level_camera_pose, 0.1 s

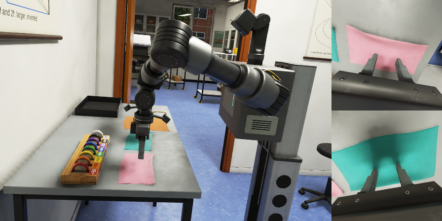R -73 445 1209, 0 100 0, -3 0 100, 48. L -56 402 921, 0 100 0, 5 0 -100, 48. Base. Camera 464, 2 25 97, 100 -9 0
R482611552500600500497500600048 L486601480500600500505500400048 B500500500

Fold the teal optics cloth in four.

R482612552
